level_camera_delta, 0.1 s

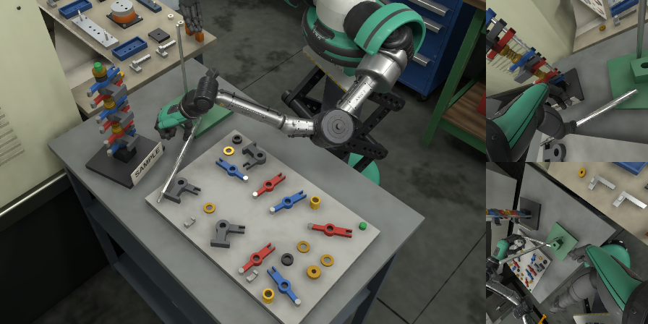R -140 832 1261, 51 17 -84, -42 90 -8, 96, tips 15 -12 123, 21 106 124, 4 106 125, -13 107 122, -28 104 102. L -190 971 890, 0 100 0, 96 0 -28, 32, tips 15 -24 124, 24 -70 125, 6 -70 126, -10 -40 66, -21 -39 59. Base. Camera 1079, -1 77 63, 100 1 0

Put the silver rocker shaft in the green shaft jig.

R500500500t500500500r500500500l500500500 L502524498500500500499t500500500i500500500m500500499r500500500l500500500 B500500500
